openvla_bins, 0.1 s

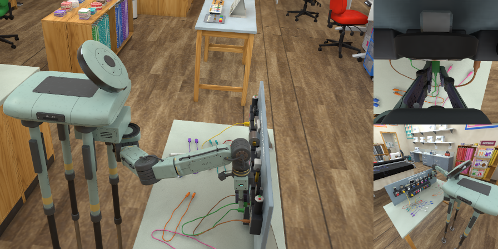R 213 303 1544, 7 86 51, -12 51 -85, 16. Base. Camera 1259, 3 -86 -52

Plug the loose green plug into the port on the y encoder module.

130 128 128 128 128 128 0 128 128 128
